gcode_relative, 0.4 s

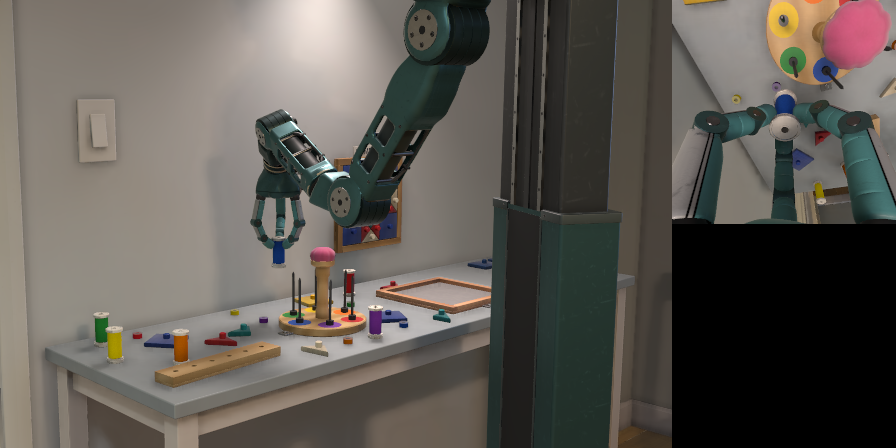R 243 -461 173, 1 -1 -100, 31 95 -1, 19, tips 0 -17 151, 16 9 151, -15 9 152. Base. Camera 650 1326 481, -28 -95 -15, -96 28 1

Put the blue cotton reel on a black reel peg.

G91 G1 X-20.1 Y52.6 Z42.1 A0.0 B0.0 C0.0 S4.8
